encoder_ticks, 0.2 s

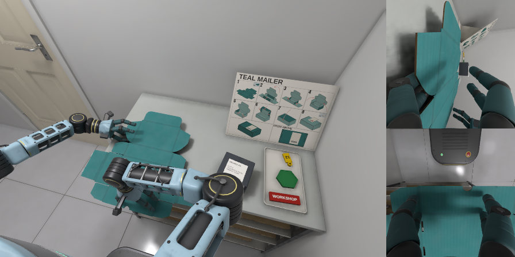R joints 73 27 -99 116 69 -82 1, 336 -39 818, -1 0 -100, 0 100 0, 112, tips 18 -66 131, 19 66 131, -19 66 131, -19 -66 131. L joints 48 34 -61 57 140 -55 76, 595 95 863, 23 -93 -29, -3 -31 95, 66, tips 18 41 131, 19 -41 131, -19 -41 131, -19 41 131. Torso joints 686. Base. Camera 148 -316 1548, 61 17 -78, 25 -97 -1
2878,2360,917,3363,2831,1120,2058,112,18,-66,131,19,66,131,-19,66,131,-19,-66,131,2597,2431,1356,2695,3635,1424,2918,66,18,41,131,19,-41,131,-19,-41,131,-19,41,131,686,0,0,2048

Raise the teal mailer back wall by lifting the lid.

2897,2337,950,3250,2880,1119,1959,112,18,-66,132,19,66,131,-19,66,131,-19,-66,131,2598,2430,1356,2693,3634,1423,2918,65,18,41,131,19,-41,132,-19,-41,132,-19,41,132,686,0,0,2048
